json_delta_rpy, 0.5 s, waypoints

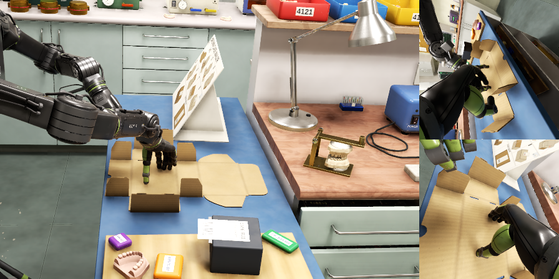R 523 -5 18, 0 -2 -100, 46 89 -2, 85, tips 15 -3 124, 21 98 125, 5 95 124, -13 98 122, -28 98 105. L 419 107 84, 52 6 -85, -11 99 0, 17, tips 16 -24 106, 17 -69 108, 7 -43 75, -10 -40 66, -22 -39 60. Base. Camera 457 -1359 778, 15 89 -43, 99 -13 8

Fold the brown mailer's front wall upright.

{"right": {"position": {"x": -3.2, "y": -3.1, "z": -23.2}, "rotation": {"roll": -0.9, "pitch": 0.8, "yaw": -0.1}, "grip": 0.92, "thumb": {"thumb_x": 0.0, "thumb_y": 0.8, "thumb_z": 0.5}, "index": {"index_x": -0.1, "index_y": 0.2, "index_z": 0.0}, "middle": {"middle_x": -2.0, "middle_y": 7.7, "middle_z": 1.8}, "ring": {"ring_x": 0.0, "ring_y": -0.1, "ring_z": 0.0}, "little": {"little_x": 0.0, "little_y": -0.2, "little_z": 0.0}}, "left": {"position": {"x": 2.8, "y": -0.2, "z": -14.8}, "rotation": {"roll": 0.1, "pitch": -0.4, "yaw": 0.0}, "thumb": {"thumb_x": 0.0, "thumb_y": 0.1, "thumb_z": 0.0}, "index": {"index_x": -0.2, "index_y": -0.6, "index_z": -0.1}, "middle": {"middle_x": -0.5, "middle_y": 0.0, "middle_z": -0.1}, "ring": {"ring_x": -0.3, "ring_y": -0.1, "ring_z": 0.0}, "little": {"little_x": 0.3, "little_y": 0.4, "little_z": -0.1}}}
